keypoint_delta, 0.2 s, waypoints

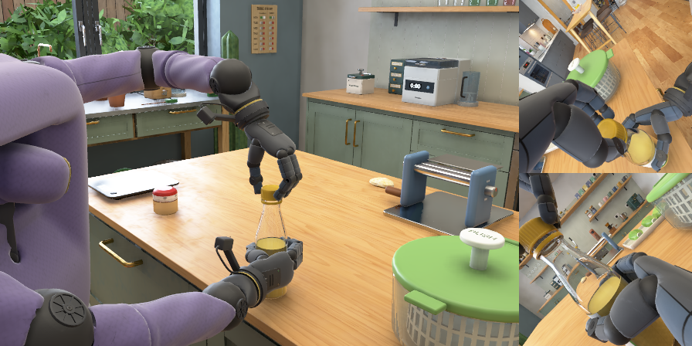R 22 398 868, -14 5 99, 99 0 14, 40, tips 17 12 105, 26 68 106, 7 68 106. L 23 282 853, 0 100 1, -83 0 56, 28, tips 21 -17 105, 26 -61 106, 7 -61 106. Camera 480, 0 29 96, 100 -1 0

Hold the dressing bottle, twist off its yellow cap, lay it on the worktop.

R500500499515500503487501498t502532491i500476492m500487497 L500501501508499481493499517t499467488i500524490m500512496
